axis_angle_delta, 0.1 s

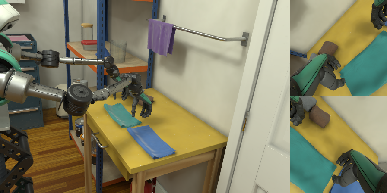R 660 -132 918, -21 -2 -98, 97 15 -21, 39, tips 15 20 125, 21 73 126, 4 74 125, -12 74 122, -28 76 109. L 654 99 919, -20 2 -98, -97 13 20, 38, tips 15 -20 124, 21 -73 125, 4 -73 125, -12 -74 122, -28 -76 109. Base. Camera 75 -1188 1515, 47 80 -38, 88 -48 7

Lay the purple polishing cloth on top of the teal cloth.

right position: -0.6 0.0 1.3; rotation: -0.16 0.93 -0.32 0.1; gripper: 3.9; thumb: 0.0 0.0 0.0; index: 0.0 0.0 0.0; middle: 0.0 0.0 0.0; ring: 0.0 0.0 0.0; little: 0.0 0.0 0.0
left position: -0.6 0.1 1.3; rotation: 0.55 0.82 -0.17 0.1; gripper: 3.8; thumb: 0.0 0.0 0.0; index: 0.0 0.0 0.1; middle: 0.0 0.0 0.0; ring: 0.0 0.0 0.0; little: 0.0 -0.1 0.0
base: 0.0 0.0 0.0
